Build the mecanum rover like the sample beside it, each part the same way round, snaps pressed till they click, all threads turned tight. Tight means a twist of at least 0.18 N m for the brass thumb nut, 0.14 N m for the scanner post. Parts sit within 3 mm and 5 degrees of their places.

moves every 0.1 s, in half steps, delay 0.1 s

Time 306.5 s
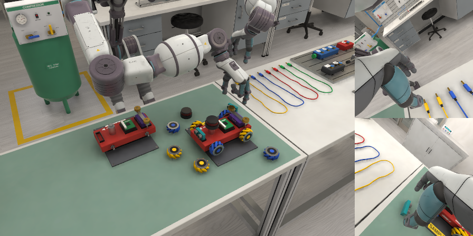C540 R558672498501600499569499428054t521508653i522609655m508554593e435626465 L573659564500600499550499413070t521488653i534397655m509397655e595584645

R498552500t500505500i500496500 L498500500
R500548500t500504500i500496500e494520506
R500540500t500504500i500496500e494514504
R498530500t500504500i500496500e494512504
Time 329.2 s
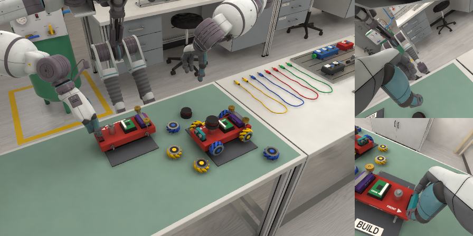C540 R422667442514597519548510413025t521525653i522587654m509556579e293589490 L509652509501600500550500413065t521485653i534399655m509399655e586588566

L410500421
L411500419498500500500
L409500419
L408502421
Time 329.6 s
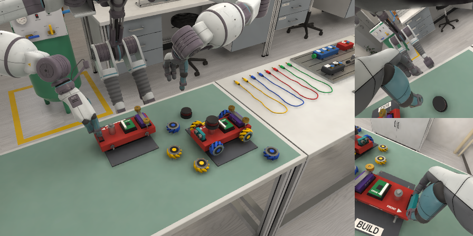C540 R422667442514597519548510413025t521525653i522587654m509556579e293589490 L490651492501600500549500413065t521485653i534399655m509399655e572590544

L410502421
L410502421
L410502421e414496421
L410502421
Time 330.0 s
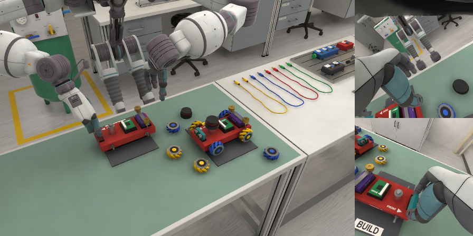C540 R422667442514597519548510413025t521525653i522587654m509556579e293589490 L470652475500600500549500413065t521485653i534399655m509399655e554591525

L410504421
L414516423
L434546440
L457576461
